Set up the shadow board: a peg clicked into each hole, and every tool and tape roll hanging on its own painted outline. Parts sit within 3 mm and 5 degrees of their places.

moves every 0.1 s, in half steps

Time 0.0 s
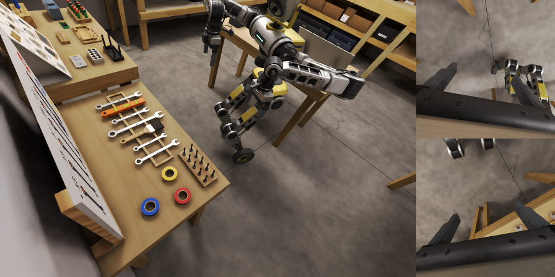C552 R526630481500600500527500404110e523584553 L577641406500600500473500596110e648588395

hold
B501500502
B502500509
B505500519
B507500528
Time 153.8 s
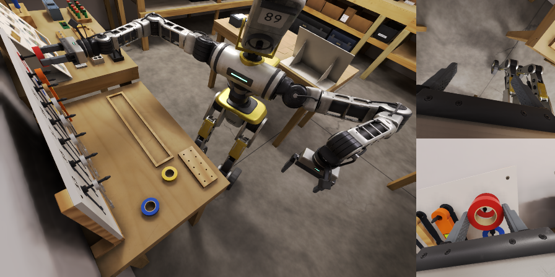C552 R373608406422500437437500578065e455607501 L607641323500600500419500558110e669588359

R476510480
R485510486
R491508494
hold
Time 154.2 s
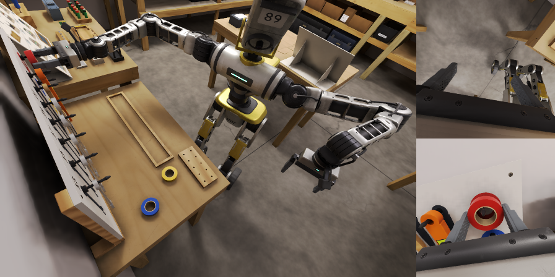C552 R369610403422500437437500578065e452606497 L607641323500600500419500558110e669588359

hold
hold
hold
R500502500500500500518
hold
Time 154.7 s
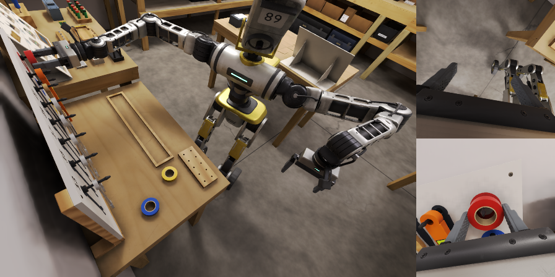C552 R369610403422500437437500578079e452606497 L607641323500600500419500558110e669588359

R500500500
hold
R509498506
R529500524
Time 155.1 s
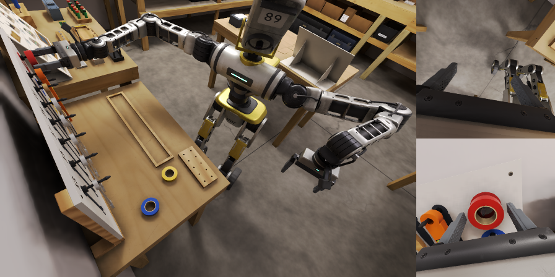C552 R369610403422500437437500578083e452606498 L607641323500600500419500558110e669588359

R553504534500498498500
R578514525506494491500
R595530501514488483507
R608546473525480475500
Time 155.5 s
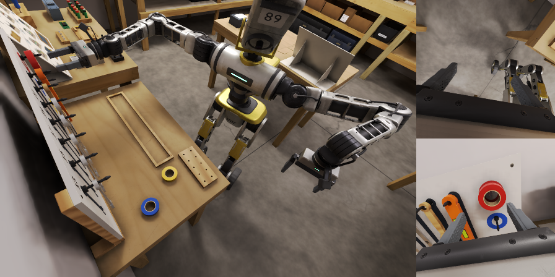C552 R385613408425508434434500575083e459608508 L607641323500600500419500558110e669588359

R615558452530476470500
R618564440532476469500
R617566434534478471500
R614566431533478475500
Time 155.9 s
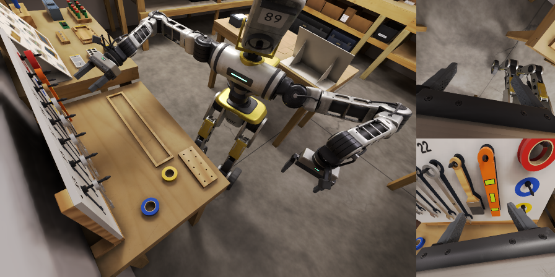C552 R410626396442539429422500563090e458606506 L607641323500600500419500558110e669588359

R612564431530478477500
R610564430530480479500
R608564430530482480500e454494410 Le500500500
R608566430530482480500
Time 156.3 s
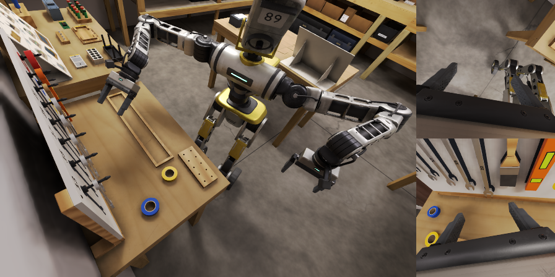C552 R434640381460562433414500551090e448606490 L607641323500600500419500558110e669588359

R604562431531482485500
R605566433532482485500
R604566431532480485500
R604566431532480485500e495498361 Le500500500
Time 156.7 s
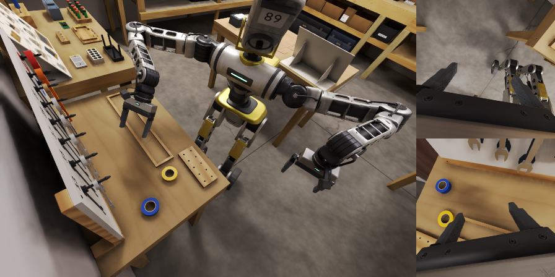C552 R456654367477580445408499538090e442606464 L607641323500600500419500558110e669588359

R601568432534480486500
R601566432538478487500
R598570436542478488500
R596572437544476490500
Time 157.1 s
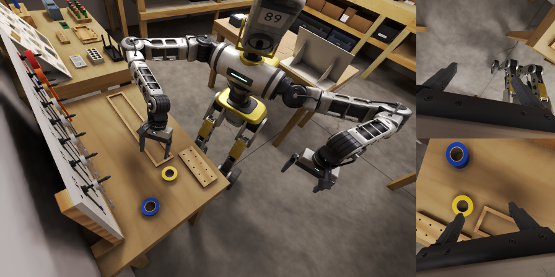C552 R477669352492595469403500523090e447608433 L607641323500600500419500558110e669588359

R586572445539478491500
R561560461528484495500
R532544479515490498500
R513522491
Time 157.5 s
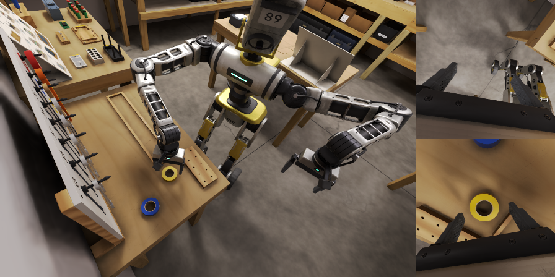C552 R491682344499599490401500511090e460614413 L607641323500600500419500558110e669588359

hold
hold
R498500500500500500500
hold
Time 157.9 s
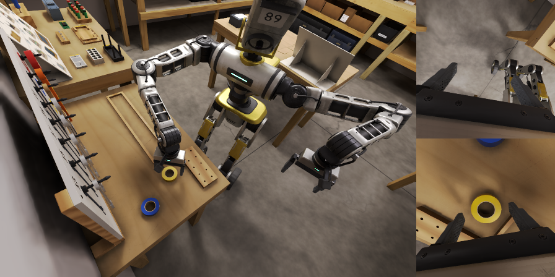C552 R491682344499600490401500510090e460614412 L607641323500600500419500558110e669588359

hold
hold
R500508500510500500500
R501516502519500498500
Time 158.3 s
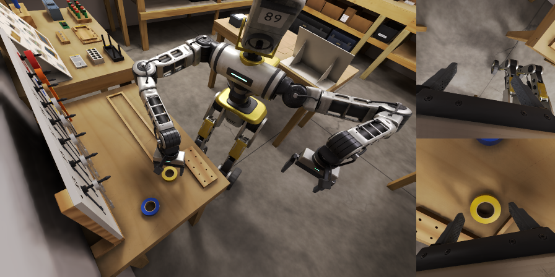C552 R491684344499600495401500510090e461615411 L607641323500600500419500558110e669588359

R501530502515500498500
R500536502506500499500
R500528500
R500514498500500500470
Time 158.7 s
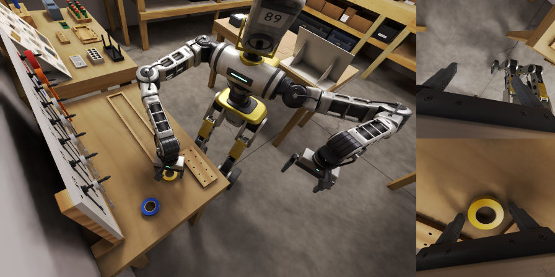C552 R491690344500600500401500510090e464618409 L607641323500600500419500558110e669588359

hold
hold
hold
R500496502
R497480503498502501496e493482502
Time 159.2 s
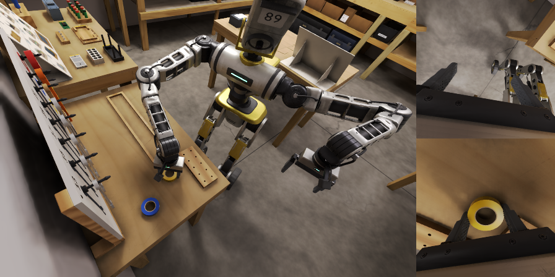C552 R491690344500600500401500510064e464618409 L607641323500600500419500558110e669588359

R488460505493504502500
R459448525479510503500
R429446546464518505500
R405452561452524509500
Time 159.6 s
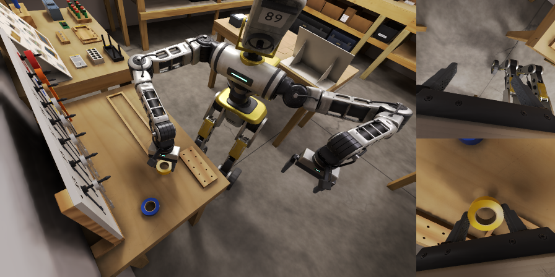C552 R483680349496599485402499518063e454612421 L607641323499600500419500558110e669588359

R399460568450526510500
R394468571453524513500
R391472574457522514500
R389474576459522515500
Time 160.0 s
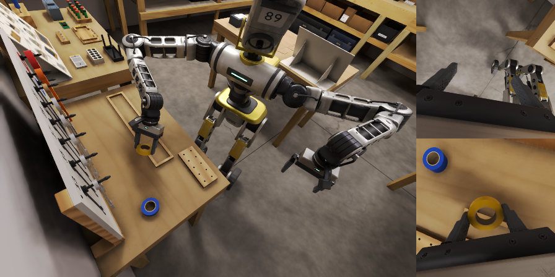C552 R460673364482587454407500536063e443611455 L607641323499600500419500558110e669588359

R386474577461522517500
R384476577464520520500
R382478578466520520500
R382478578466520520500
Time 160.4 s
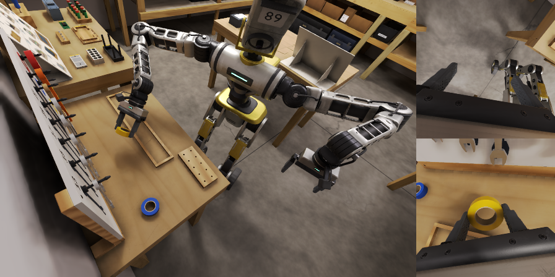C552 R436667380463568436413500550063e446611484 L607641323499600500419500558110e669588359

R382478578466522522500
R387478573465522524500
R395480567470520523500
R402482562471518524500
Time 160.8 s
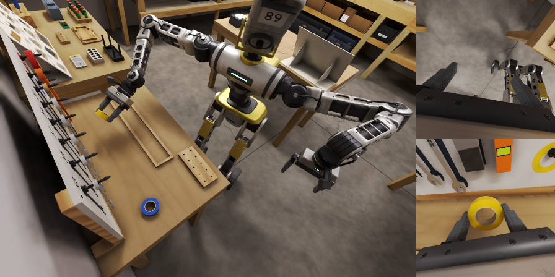C552 R412663396444543429422500562063e453609499 L607641323499600500419500558110e669588359

R408482558471518526500
R410484554471520528500
R405482551470522530500
R404482546470520532500
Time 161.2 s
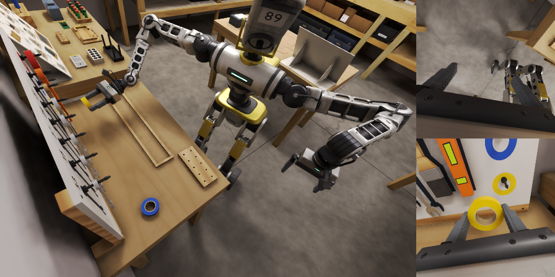C552 R392660408428516433432500573063e454609500 L607641323499600500419500558110e669588359

R423484526478514523500
R447490506488508514500
R472494495495504505500
hold
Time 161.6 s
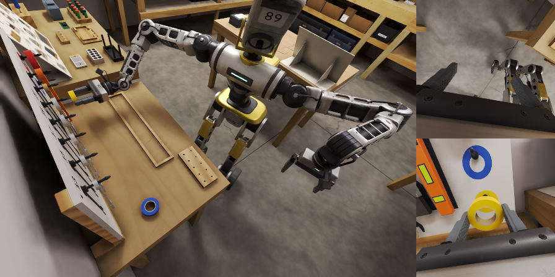C552 R379658411422500437437500578063e451613495 L607641323500600500419500558110e669588359

hold
hold
hold
R491500494
R481498487
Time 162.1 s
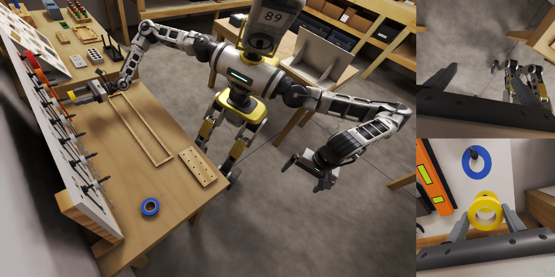C552 R379658411422500437437500578063e451613494 L607641323500600500419500558110e669588359

R469500476
R463504468
R464506471
R473508477
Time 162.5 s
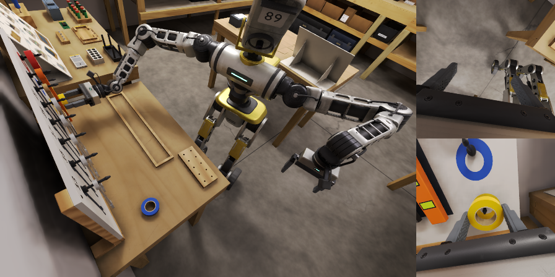C552 R371658405422500437437500578063e448616488 L607641323500600500419500558110e669588359

R483508486
R490508491
hold
hold
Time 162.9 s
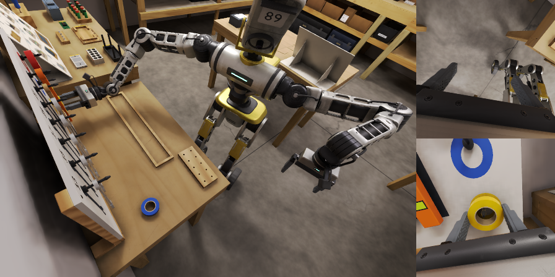C552 R369660403422500437437500578063e447618484 L607641323500600500419500558110e669588359

hold
hold
hold
R501502502
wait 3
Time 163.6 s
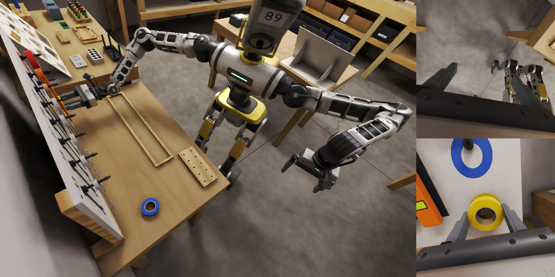C552 R369660403422499437437500578063e447618485 L607641323500600500419500558110e669588359

R500502500500500500520
hold
hold
hold
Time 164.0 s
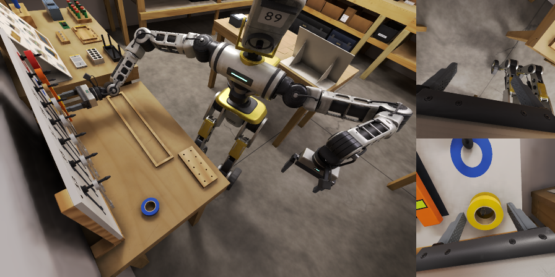C552 R369660403422500437437500578083e447618484 L607641323500600500419500558110e669588359

R512498509
R531498524
R555502534503502497500
R579504532506508491500
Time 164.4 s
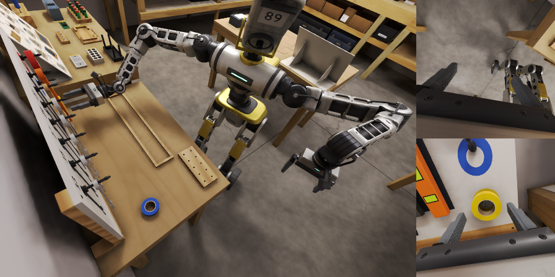C552 R378660408421502438438500579083e449616490 L607641323500600500419500558110e669588359

R590508512513516482507
R588512485519522474500
R586514459521526466500
R589520440522528460500
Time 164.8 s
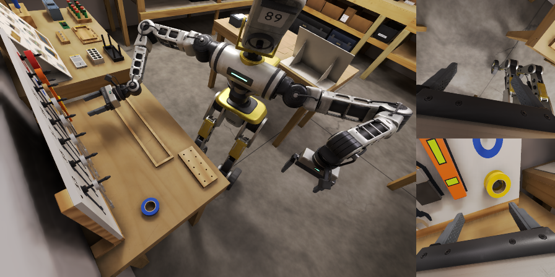C552 R397662404415526454453501588090e450613494 L607641323500600500419500558110e669588359

R592522426521530458500e466522411
R594524418519528457500e465522382
R595522414516528459500
R591520413514528460500
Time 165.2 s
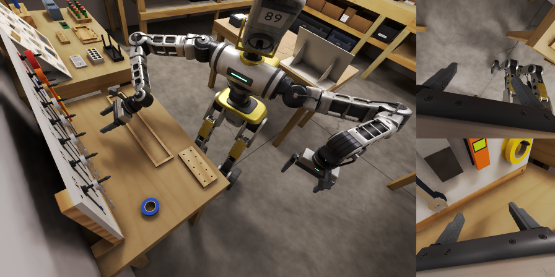C552 R417667386421556477472500596090e444618471 L607641323500600500419500558110e669588359

R590520411510526459500
R587522408508526459500
R587522404506526460500
R588522402504528460500
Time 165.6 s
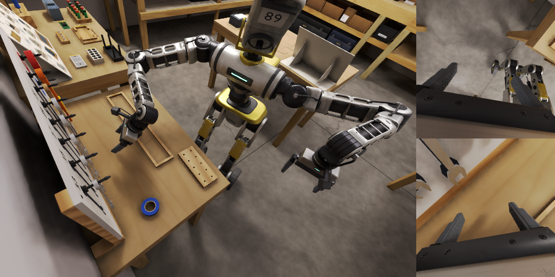C552 R435672366438578495492500600090e447623441 L607641323500600500419500558110e669588359

R586522402502528457500
R584524401499528454500
R582526403495530453500
R576528410493530453500
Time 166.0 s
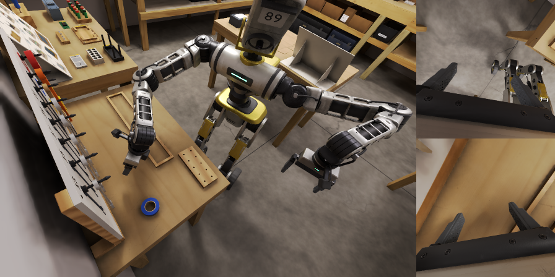C552 R453677346468594505514500599090e459626417 L607641323500600500419500558110e669588359

R565528419492528459500
R545530441493520469500
R528526464494512482500
R510516484496506493500
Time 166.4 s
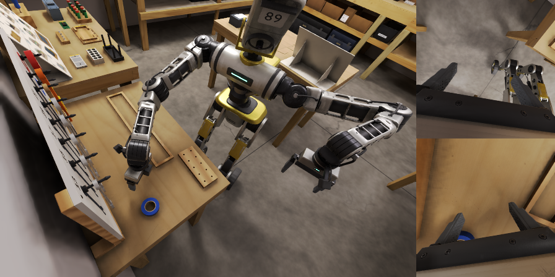C552 R463682335488599504527499596090e471627405 L607641323500600500419500558110e669588359

hold
hold
hold
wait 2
R498500500
